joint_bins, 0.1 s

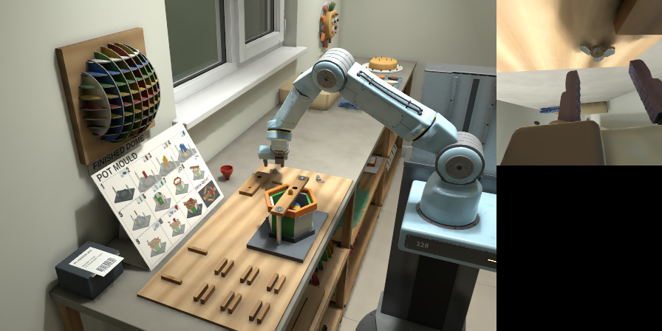R joints 87 55 -18 95 -38 27 -92, -117 -572 56, -46 -14 -88, 29 -96 0, 50. Torso joints 535. Base. Camera 1232 -65 784, -80 -38 -45, -42 91 -2

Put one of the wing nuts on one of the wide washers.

129 129 128 127 128 127 128 176 128 128 128 128
